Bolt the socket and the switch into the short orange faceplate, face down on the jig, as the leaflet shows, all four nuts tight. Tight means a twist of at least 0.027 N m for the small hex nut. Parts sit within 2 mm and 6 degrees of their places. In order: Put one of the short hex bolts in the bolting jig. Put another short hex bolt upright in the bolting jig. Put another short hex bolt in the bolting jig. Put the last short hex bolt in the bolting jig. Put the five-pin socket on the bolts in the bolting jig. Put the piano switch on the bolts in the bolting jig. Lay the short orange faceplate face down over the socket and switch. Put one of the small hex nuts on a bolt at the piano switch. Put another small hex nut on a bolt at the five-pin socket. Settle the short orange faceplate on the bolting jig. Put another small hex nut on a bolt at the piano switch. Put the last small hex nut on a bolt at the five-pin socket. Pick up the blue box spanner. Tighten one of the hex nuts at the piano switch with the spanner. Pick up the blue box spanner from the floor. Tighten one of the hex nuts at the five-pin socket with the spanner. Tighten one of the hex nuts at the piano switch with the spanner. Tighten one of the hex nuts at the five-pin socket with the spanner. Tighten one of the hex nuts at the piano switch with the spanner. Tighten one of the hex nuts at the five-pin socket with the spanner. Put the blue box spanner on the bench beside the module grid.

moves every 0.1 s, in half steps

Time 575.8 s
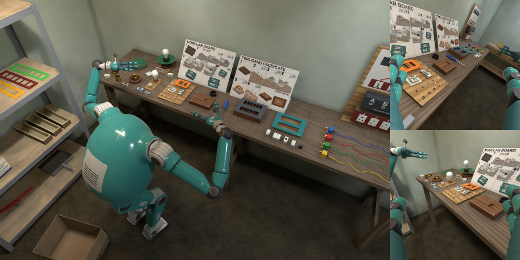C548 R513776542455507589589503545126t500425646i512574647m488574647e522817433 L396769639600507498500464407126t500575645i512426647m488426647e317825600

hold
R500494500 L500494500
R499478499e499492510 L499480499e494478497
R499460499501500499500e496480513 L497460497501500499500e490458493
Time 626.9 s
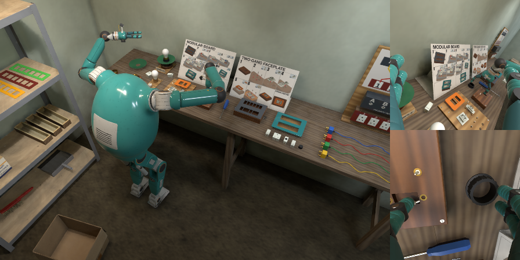C548 R527827640504600507548492587110t500436645i512563646m488563647e533766562 L401746703598508516518464408126t500575645i512426647m488426647e304794657

hold
hold
hold
hold
R501500501
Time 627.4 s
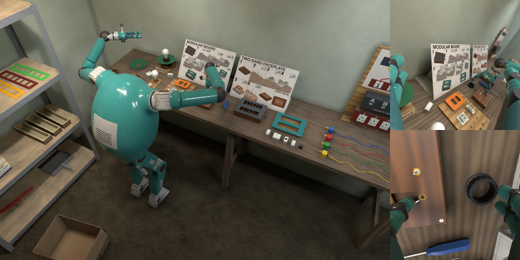C548 R527827640504600507548492587110t500436645i512563646m488563647e533766562 L401746703598508516518464408126t500575645i512426647m488426647e304794657

R503498503
R503498503
R503500503
R503500500
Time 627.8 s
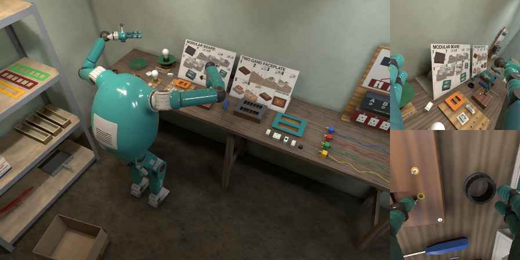C548 R527827641504600507548492587110t500436645i512563646m488563647e533766562 L401746703598508516518464408126t500575645i512426647m488426647e304794657

R503500500
R504500501
R503500503
hold
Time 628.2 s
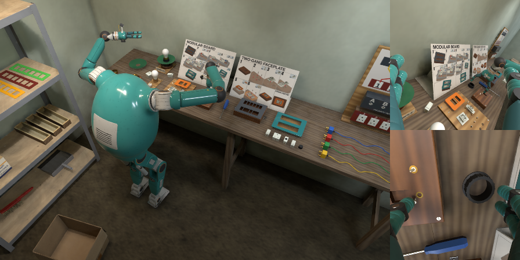C548 R528827641504600507548492587110t500436645i512563646m488563647e533765563 L401746703598508516518464408126t500575645i512426647m488426647e304794657

R501500501
hold
hold
hold
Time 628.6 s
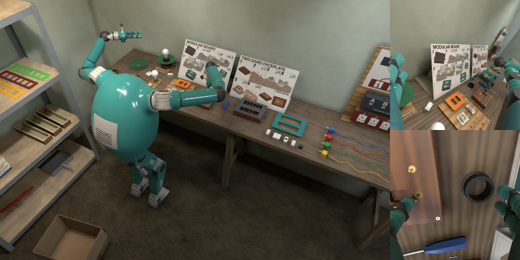C548 R528827641504600507548492587109t500437646i512563646m488563647e533765563 L401746703598508516518464408126t500575645i512426647m488426647e304794657

Rt500499500
hold
hold
hold
R503500500
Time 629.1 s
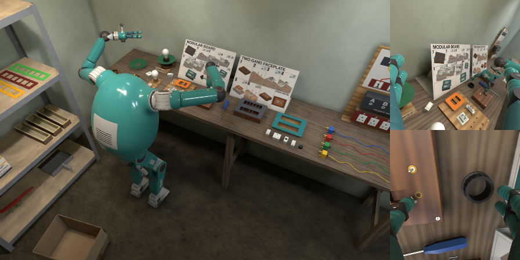C548 R528827641504600507548492587110t500436646i512563646m488563647e533765563 L401746703598508516518464408126t500575645i512426647m488426647e304794657

R504500501
hold
R503500503
hold
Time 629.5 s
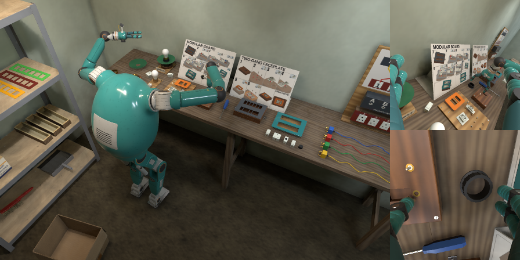C548 R529827642504600507548492587110t500436646i512563646m488563647e533765563 L401746703598508516518464408126t500575645i512426647m488426647e304794657

R503500503
hold
R503500503
R503502503
